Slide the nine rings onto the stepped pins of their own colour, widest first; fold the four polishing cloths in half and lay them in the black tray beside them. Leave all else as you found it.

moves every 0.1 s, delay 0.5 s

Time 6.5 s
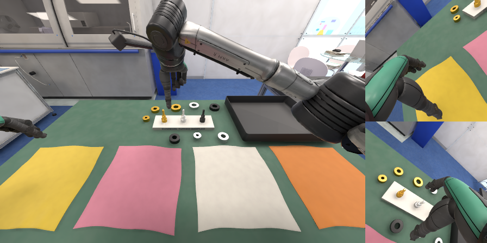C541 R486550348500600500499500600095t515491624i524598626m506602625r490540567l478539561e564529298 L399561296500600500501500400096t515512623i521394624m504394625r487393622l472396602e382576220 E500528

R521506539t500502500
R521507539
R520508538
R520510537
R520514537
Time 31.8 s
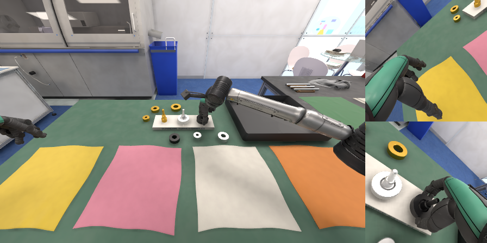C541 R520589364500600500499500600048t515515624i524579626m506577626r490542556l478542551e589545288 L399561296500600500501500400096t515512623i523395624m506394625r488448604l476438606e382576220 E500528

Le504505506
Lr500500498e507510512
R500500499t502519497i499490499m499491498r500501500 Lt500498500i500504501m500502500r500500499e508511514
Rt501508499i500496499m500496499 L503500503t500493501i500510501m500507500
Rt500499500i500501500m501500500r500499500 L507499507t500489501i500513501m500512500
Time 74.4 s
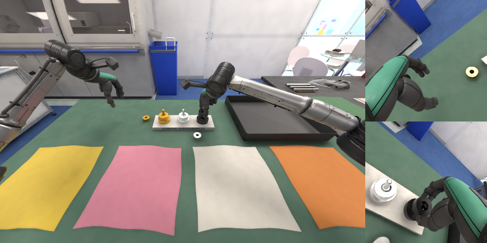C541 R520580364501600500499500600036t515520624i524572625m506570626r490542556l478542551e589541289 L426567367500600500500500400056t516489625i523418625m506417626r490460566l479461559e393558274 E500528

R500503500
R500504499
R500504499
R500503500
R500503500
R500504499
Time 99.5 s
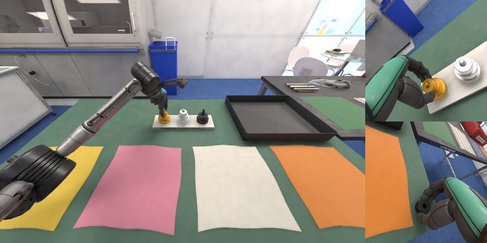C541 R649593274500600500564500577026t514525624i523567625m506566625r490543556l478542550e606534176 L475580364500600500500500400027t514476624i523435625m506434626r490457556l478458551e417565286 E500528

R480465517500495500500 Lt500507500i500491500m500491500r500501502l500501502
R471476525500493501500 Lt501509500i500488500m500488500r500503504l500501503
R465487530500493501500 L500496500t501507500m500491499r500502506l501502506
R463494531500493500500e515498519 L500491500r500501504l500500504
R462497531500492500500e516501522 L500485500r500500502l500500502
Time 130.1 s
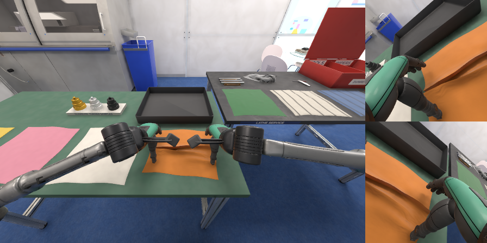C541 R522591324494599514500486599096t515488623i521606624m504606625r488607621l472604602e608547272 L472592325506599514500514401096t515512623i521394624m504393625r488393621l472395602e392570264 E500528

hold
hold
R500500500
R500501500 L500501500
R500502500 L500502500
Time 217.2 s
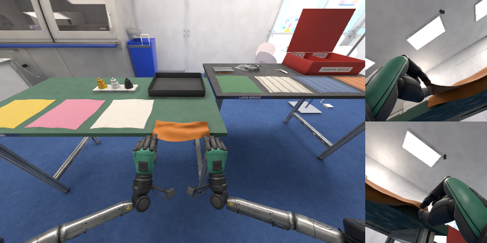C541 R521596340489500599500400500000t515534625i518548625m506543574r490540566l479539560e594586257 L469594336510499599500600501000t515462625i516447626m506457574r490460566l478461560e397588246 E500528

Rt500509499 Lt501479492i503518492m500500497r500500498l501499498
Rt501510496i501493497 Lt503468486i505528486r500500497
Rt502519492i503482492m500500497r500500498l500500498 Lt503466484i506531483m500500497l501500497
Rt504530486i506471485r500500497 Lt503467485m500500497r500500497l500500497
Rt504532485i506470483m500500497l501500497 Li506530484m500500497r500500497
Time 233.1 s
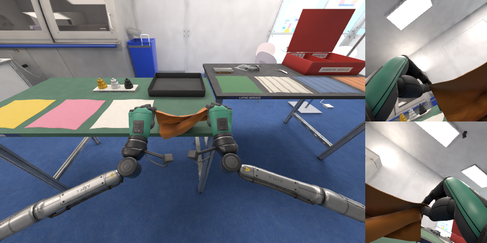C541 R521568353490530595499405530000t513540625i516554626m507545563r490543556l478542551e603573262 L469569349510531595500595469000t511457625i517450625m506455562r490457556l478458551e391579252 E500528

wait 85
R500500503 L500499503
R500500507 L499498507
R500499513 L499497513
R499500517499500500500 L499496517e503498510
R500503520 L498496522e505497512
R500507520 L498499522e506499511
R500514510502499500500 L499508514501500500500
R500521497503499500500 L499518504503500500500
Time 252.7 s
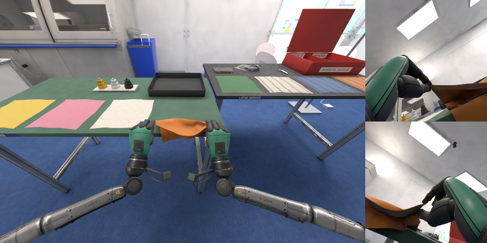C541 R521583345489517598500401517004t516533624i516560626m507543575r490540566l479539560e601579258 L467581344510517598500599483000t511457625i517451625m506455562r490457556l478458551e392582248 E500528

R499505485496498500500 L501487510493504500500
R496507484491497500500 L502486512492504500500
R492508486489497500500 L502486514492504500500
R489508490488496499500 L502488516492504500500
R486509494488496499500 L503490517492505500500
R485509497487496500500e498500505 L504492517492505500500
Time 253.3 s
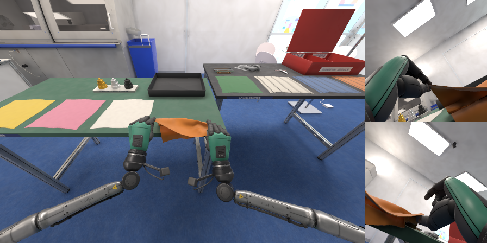C541 R521584341489518598500402518029t515517625i515578626m507543575r490540566l479539560e602579255 L467578348514523596499597477000t511457625i517451625m506455562r490457556l478458551e389579249 E500528

R484509499487496500500e496500507 L504494518492504500500
R484508500488496500500e495501506 L504496518492504500500
R486507500490497500500e495501505 L504497515493504500500
R489506499491498500500 L503498512494504500500
R493504499494498500500 L502498508496503500500
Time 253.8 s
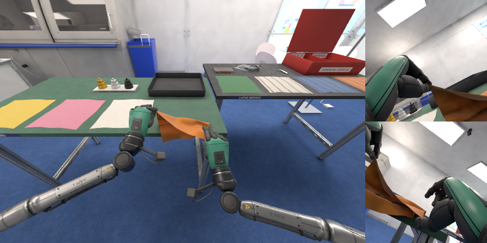C541 R516590335483538591497408538032t515514625i515579626m507543575r490540566l479539560e603579254 L469572356522537590497593463000t511457625i517451625m506455562r490457556l478458551e389575254 E500528

R495502500496499500500 L501499505497501500500
L501500502
hold
L500499500
hold
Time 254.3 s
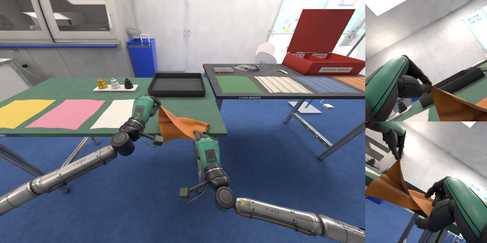C541 R508595334478555581494417555032t515514625i515579626m507543575r490540566l479539560e601580256 L471571364528548583493587452000t510457625i517451625m506455562r490457556l478458551e389572259 E500528

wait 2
R501501497502499500500t500495500i500505500 L500500502499500500500
R503502495505499500500t500490500i500510500 L500501506497500501500
R505503493508499501500 L501503510494500501500
R507504491511499502500 L502504512492500501500
R508505489514498502500 L503506515490500501500e503487516
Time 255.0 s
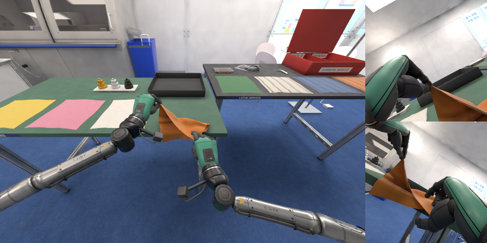C541 R507595334477557579494418557032t515514625i515579626m507543575r490540566l479539560e601580257 L472571365529550582493586450000t510457625i517451625m506455562r490457556l478458551e390572260 E500528

R510507489516498502500 L503508517489500502500
R512508491516498502500 L503510516488500502500
R512510492516498502500 L503512514488500502500
R513510495517498502500 L502514511488500502500
R513511497516497502500 L502516509489500502500
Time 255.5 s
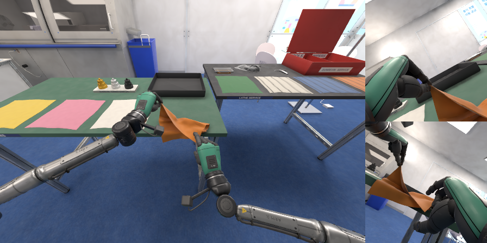C541 R510597330474542587495410542046t515505625i515589626m507543575r490540566l479539560e603580253 L472574370528559576492580440000t510457625i517451625m506455562r490457556l478458551e391568265 E500528

R511509498514497502500 L502514507490500501500
R509507499511498502500 L502512505492500501500
R506505500508499501500 L501508504494500501500
R504503500505500501500 L500504502496500501500
L500501501
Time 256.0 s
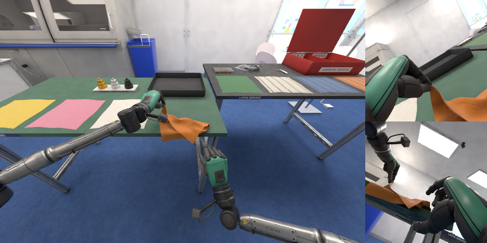C541 R517601327470514594498401513047t515504625i515589626m507543575r490540566l479539560e602582250 L474581377526575561489565425000t510457624i517451625m506455562r490457556l478458551e394563273 E500528

hold
hold
R497499501500502500500
R493499503500504500500 L500500499
R487498504500507500500
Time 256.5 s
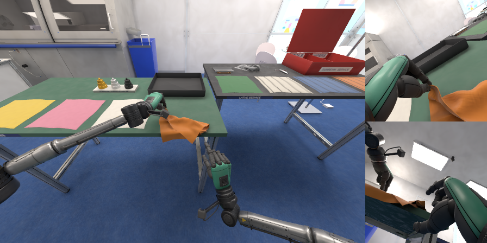C541 R520603327468500595500400500047t515504625i515589626m507543575r490540566l479539560e600584251 L474586379525581554489557419000t510457624i517451625m506455562r490457556l478458551e396561275 E500528

R483497506500510500500
R479497509500512500500
R478496512500513499500e471516509
R480495516500514499500
R484494519500514500500
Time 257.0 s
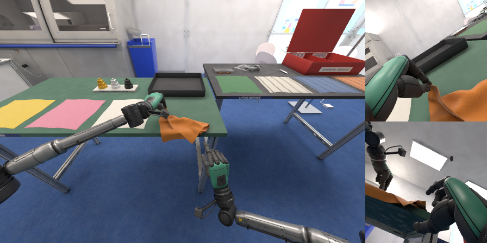C541 R517602328473500596500400500047t515504625i515589626m507543575r490540566l479539560e597586252 L474586378525581554489557419000t510457624i517451625m506455562r490457556l478458551e396561275 E500528

R489496519500512500500
R494497516500509500500
R497497511500506500500
R498497507500504500500
R500493504
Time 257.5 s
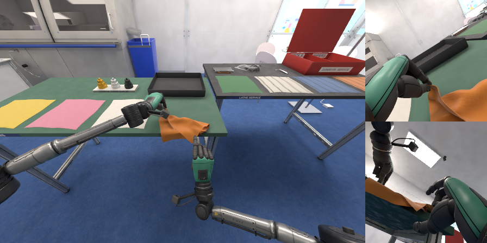C541 R508600336497500600500400500047t515504625i515589626m507543575r490540566l479539560e581594256 L474586378525581554489557419000t510457624i517451625m506455562r490457556l478458551e396561275 E500528

R500489502500501500500
R500490498
R500492495
R500493494
R500492494
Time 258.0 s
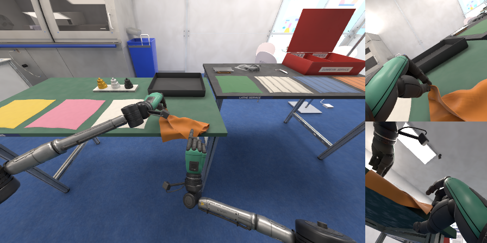C541 R506598342508499600500400499047t515504625i515589626m507543575r490540566l479539560e574596258 L474586378525581554489557419000t510457624i517451625m506455562r490457556l478458551e396561275 E500528

R500492495
R500492495
hold
hold
hold
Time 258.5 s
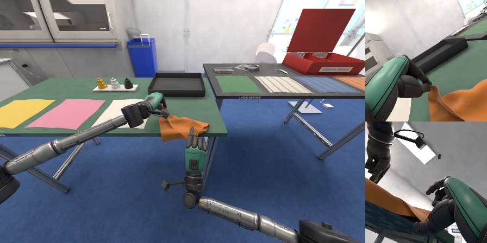C541 R506593340508500600500400500047t515504625i515589626m507543575r490540566l479539560e577596257 L474586378525581554489557419000t510457624i517451625m506455562r490457556l478458551e396561275 E500528

hold
Rt500504500i500496500
hold
R500501499t500504500
R500502499t500504500i500496500
R500503499i500496500
R501503499t500503500i500496500
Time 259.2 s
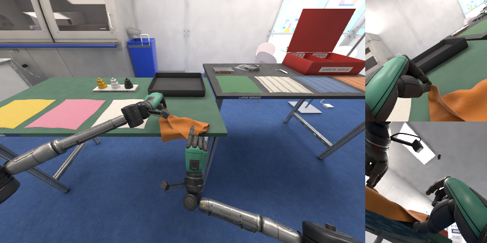C541 R506591338508500600500400500047t515504625i515589626m507543575r490540566l479539560e577596257 L474586378525581554489557419000t510457624i517451625m506455562r490457556l478458551e396561275 E500528

R501503499t500503500i500496500
R500503499t500503500i500495500
R500502499t500503500i500495500
R500502499t500504500i500495500
Rt500504500i500494500
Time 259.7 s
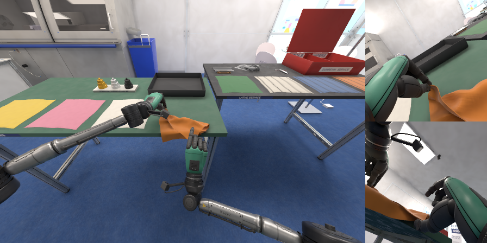C541 R506592338509499600500400500038t515510625i515582626m507543575r490540566l479539560e577596257 L474586378525581554489557419000t510457624i517451625m506455562r490457556l478458551e396561275 E500528

Rt500504500i500494500
Rt500504500i500494500
Rt500505500i500494500
R500500500t500505500i500494500
Rt500505500i500494500
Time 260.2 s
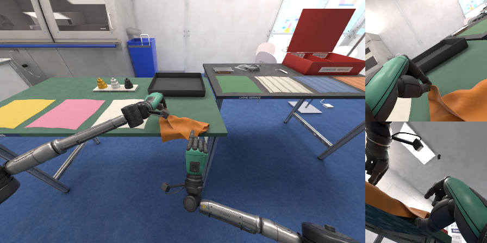C541 R506594338508500600500400500030t515515625i515575626m507543575r490540566l479539560e577596256 L474586378525581554489557419000t510457624i517451625m506455562r490457556l478458551e396561275 E500528

Rt500505500i500494500
Rt500505500i500493500
Rt500505500i501493500
Rt500505500i501493500
Rt500506500i501493500
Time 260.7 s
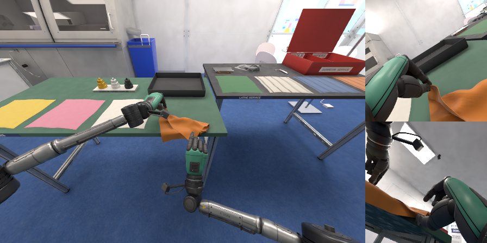C541 R506594338508500600500400500019t515521625i515566626m507543575r490540566l479539560e577596256 L474586378525581554489557419000t510457624i517451625m506455562r490457556l478458551e396561275 E500528

Rt500506500i501493500
Rt500506500i501493499
Rt500506500i501493498
Rt500506500
Rt500506499
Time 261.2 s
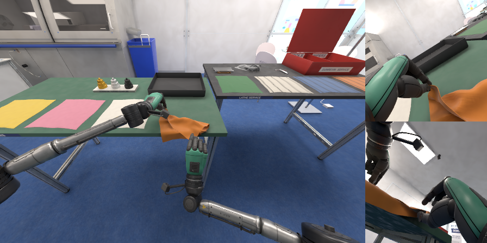C541 R506594338508500600500400500007t515528625i516557626m507543575r490540566l479539560e577596256 L474586378525581554489557419000t510457624i517451625m506455562r490457556l478458551e396561275 E500528

Rt500508499
Rt500508499
Rt500504499
Rt501510496i502490496m500500498r500500499l500500499
Rt502516494i503484493m500500497r500500497l500500497
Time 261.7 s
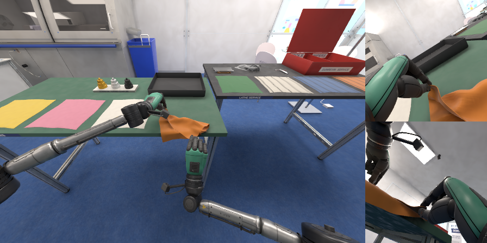C541 R506594338508500600500400500000t515535625i517549625m507543575r490540566l479539560e577596256 L474586378525581554489557419000t510457624i517451625m506455562r490457556l478458551e396561275 E500528

Rt502521492i503481491m500500497l501500497
Rm500500497r500500497
Rm500500497r500500497l501501498
Rm500500497l500500498
Rm500500497r500500497l500500498 L500498499
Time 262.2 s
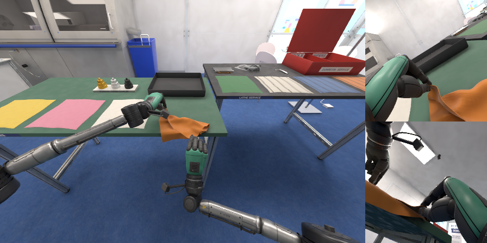C541 R506594338508500600500400500000t515536625i518548625m507543574r490540565l479539559e577596256 L474586378525581554489557419000t510457624i517451625m506455562r490457556l478458551e396561275 E500528

Rm500500497r500500497l500500498 L499496497503499500500
R500499500m500500497l500501498 L498492493506499499500
R501498500500499500500m500500497r500501497l500501498 L497489488509498499500
R503497500500498500500m500500497l500501498 L496484484511498499500e491506487
R505496500500497501500m500501498r499501498 L496483480514498499500e490508484
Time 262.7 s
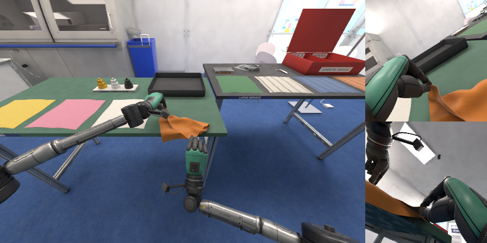C541 R506594338509500600500400500000t515537625i518547624m507543569r490540561l479540555e577596256 L474586378525581554489557419000t510457624i517451625m506455562r490457556l478458551e396561275 E500528

R507495500500496501500m500501498r499501499l500501499 L495485476516497499500e490512480
R508495501499496500500m500501499l500501499 L493491472516497499500
R509495501499495500500m500501499r500502499 L493497471516497499500
R510496501500495500500 L492504471517497499500
R511498501501495500500 L493509471517497499500
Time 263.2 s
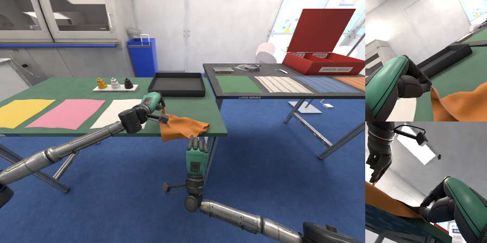C541 R507593338506500600500400500000t515537625i518547624m507544564r490541557l479541552e579595256 L472579372524569568492571430000t510457625i517451625m506455562r490457556l478458551e392564269 E500528

R511499501500495500500 L493514471517497499500e497513479
R511500501500495500500 L494517473517497499500
R511501501500495500500 L495520475516497499500
R511501501500495500500 L496523476516497499500
R509501501500495500500 L497525478517497499500
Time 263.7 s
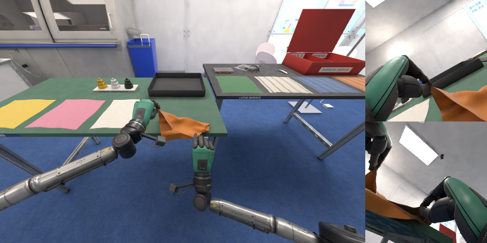C541 R511591339498500600500400500000t515537625i518547624m507545563r490543556l478542551e587591256 L469576359521548585496587451000t510457625i517451625m506455562r490457556l478458551e388573256 E500528

R507501500 L498525480516498499500
R504501500500498501500 L498522484513498500500
R503501500 L498517487510498500500
L499511491507499499500
L500507495504499500500
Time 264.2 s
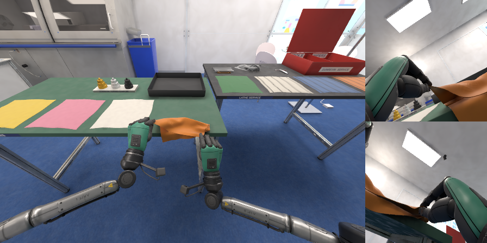C541 R517591339489500599500400500000t515537625i518547624m507545563r490543556l478542551e594587255 L466585345516521596499598479000t509457624i517452625m506455562r490457556l478458551e389580248 E500528

L500503498502500500500
hold
hold
hold
hold
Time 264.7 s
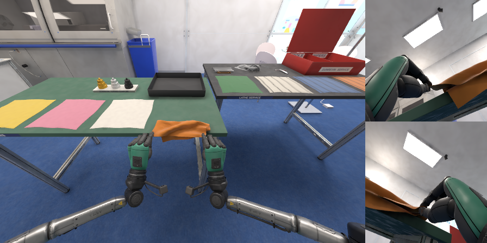C541 R518592339486500599501400500000t515537625i518547624m507545563r490543556l478542551e595586255 L465593338514501599500600499000t509457624i517452625m506455562r490457556l478458551e394585247 E500528

hold
hold
hold
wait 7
Li505526485
Lt508479491i503517491m500500502r500501501l500500501
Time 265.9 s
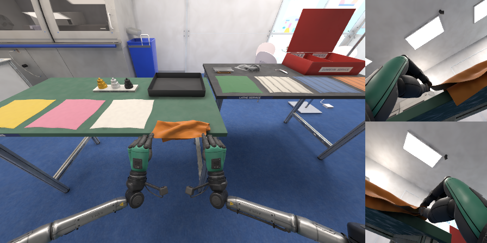C541 R518592339486500599501400500000t515537625i518547624m507545563r490543556l478542551e595587255 L465593338514500599500600500000t509457624i517452625m506455562r490457556l478458551e394585247 E500528

Lt507504499i500493500m500503504r500501502l501502505
Lt506523501i498475502m500503509r500503507l501503506
Lt506530500i497468501m500501508r500502508l501502507
Lt505529500i497469500m500500505
Lt501514499i498487499m500500502r500499503
Lt500503500m500499503r500500502l500500501
Li500502500l500500501
hold
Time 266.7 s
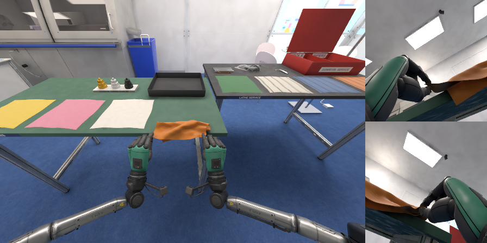C541 R518592339486500599501400500000t515537625i518547624m507545563r490543556l478542551e595587255 L465593338514500599500600500013t514473625i516433626m506458570r490460562l479461557e394585247 E500528

hold
L501501500
L502502500500499500500
L504504501
L505505501
